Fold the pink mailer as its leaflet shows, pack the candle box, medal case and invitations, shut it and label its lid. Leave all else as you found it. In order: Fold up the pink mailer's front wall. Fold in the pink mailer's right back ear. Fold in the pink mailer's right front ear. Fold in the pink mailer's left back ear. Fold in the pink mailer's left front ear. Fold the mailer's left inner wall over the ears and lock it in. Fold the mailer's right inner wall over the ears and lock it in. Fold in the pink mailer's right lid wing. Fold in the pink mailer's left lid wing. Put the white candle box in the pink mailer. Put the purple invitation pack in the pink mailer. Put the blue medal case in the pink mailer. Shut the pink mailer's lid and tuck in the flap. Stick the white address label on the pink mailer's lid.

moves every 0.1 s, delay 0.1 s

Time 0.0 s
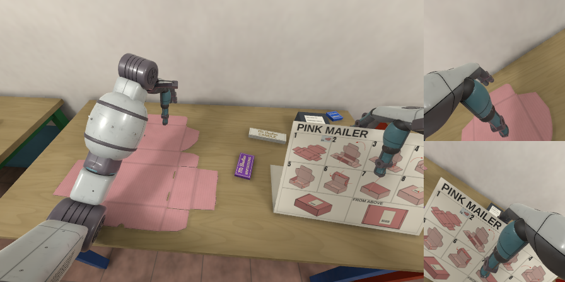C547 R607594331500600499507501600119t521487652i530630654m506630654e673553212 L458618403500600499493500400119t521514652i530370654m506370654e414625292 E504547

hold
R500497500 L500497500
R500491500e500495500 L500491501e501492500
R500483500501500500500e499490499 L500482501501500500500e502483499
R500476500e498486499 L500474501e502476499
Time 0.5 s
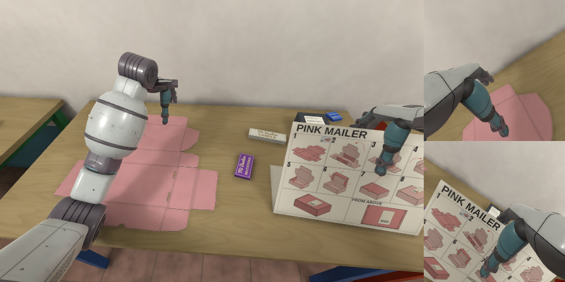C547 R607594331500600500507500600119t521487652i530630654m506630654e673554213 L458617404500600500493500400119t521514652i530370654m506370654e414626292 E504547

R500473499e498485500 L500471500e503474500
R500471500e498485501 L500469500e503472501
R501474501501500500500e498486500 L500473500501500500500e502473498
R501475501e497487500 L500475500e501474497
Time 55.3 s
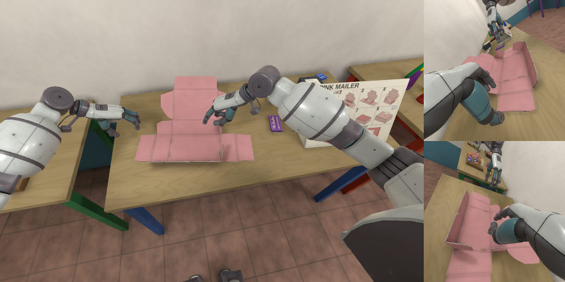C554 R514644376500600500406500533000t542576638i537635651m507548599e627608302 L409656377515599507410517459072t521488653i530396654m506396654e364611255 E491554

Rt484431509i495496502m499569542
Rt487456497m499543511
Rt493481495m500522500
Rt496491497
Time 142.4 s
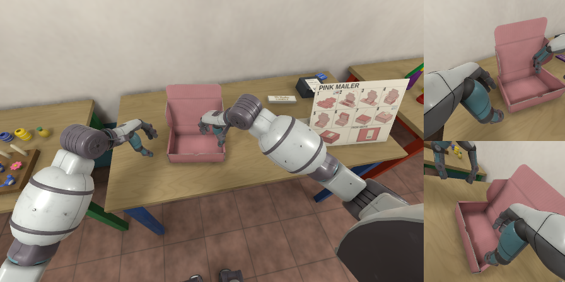C554 R504652364499600501433499574073t522512653i530605655m506606654e617628287 L444649351536593504504502400065t521484653i530399655m505399654e386639223 E491554

L500503500
hold
hold
hold
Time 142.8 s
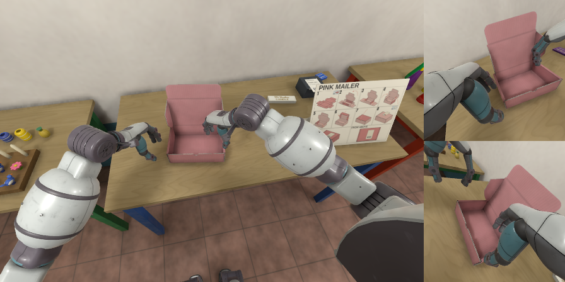C554 R507650362500600500434499575075t522510653i530605655m506606655e619627285 L447649348532595502503501400065t521484653i530399655m505399654e386639223 E491554

R507497496500502500500 L507498495500501503500
R511494493500503500500 L512498491500502505500
R514493491500504500500 L515499489500502506500
R516493491499505500500 L518500488499502507500
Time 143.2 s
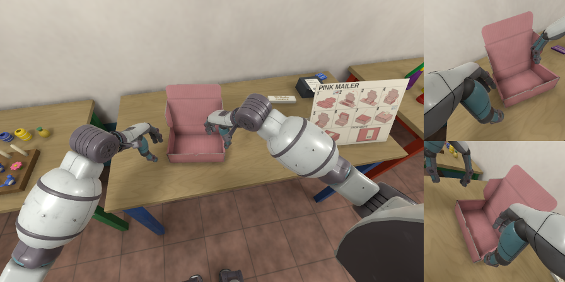C554 R509649361500600501436499576075t522510653i530606655m506606655e621627284 L449648347529596502501501400065t521484653i530399655m505399654e386639224 E491554

R530483489499508500500 L535500483499504511500
R545472489500512500500 L554501479500505515500
R554466493500515500500 L566501481501506515500
R556465499499516500500 L569501487500506513500
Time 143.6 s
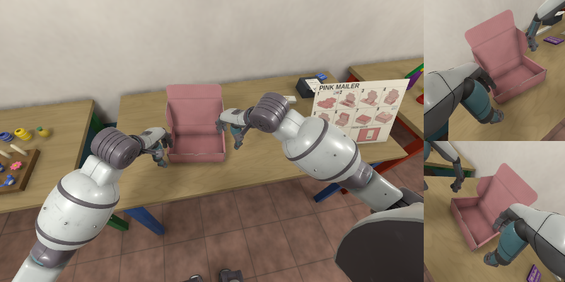C554 R522641357500600501445499584075t522510653i530606655m506606655e631622278 L463648340514599500496501400065t521484653i530399655m505399654e393642229 E491554

R555464504499515500500 L567502497500506509500
R554464506500515499500 L565503505499506504500
R554465506500515499500 L564504510499506501500
R554465504499515500500 L560503511500506500500
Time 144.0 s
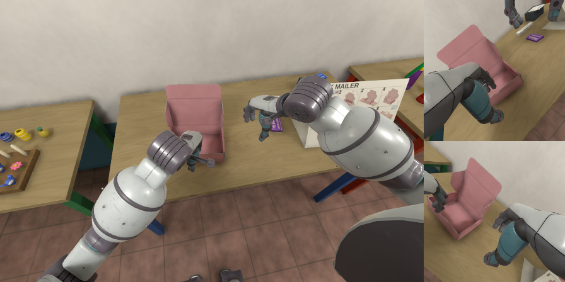C554 R544626358499600501465499594075t522510653i530606655m506606655e645610273 L490649338500600500487500401065t521484653i530399655m505399654e411649244 E491554

R555464504499515500500 L538502507e525502519
R555464504500516499500 L514501502e507500507
R553464504500515499500
R548466504500514499500e516477486
